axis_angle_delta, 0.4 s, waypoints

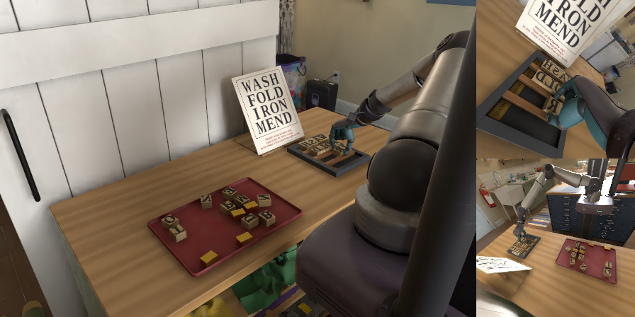R 510 -454 35, 2 1 -100, 100 -3 2, 22, tips 15 22 124, 14 72 125, 7 45 63, -10 43 56, -22 42 51. Base. Camera -162 501 636, 70 -52 -49, -62 -79 -3

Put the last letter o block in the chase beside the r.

position: 0.2 1.1 3.0; rotation: -0.22 -0.97 0.06 0.1; gripper: 2.2; thumb: 0.0 0.0 0.0; index: 0.1 0.1 0.0; middle: 0.0 -0.1 0.7; ring: 0.0 -0.1 0.4; little: 0.1 -0.3 0.3
base: 0.0 0.0 0.0
